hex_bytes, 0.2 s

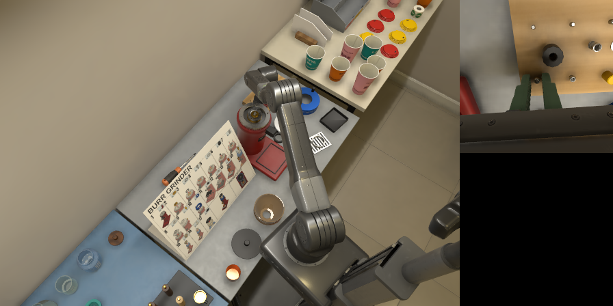R 199 1410 1010, 0 100 0, 61 0 80, 15. Base. Camera 1450, 3 88 47, 100 -3 0

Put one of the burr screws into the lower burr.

7FC8038048087FA800EA6800800800
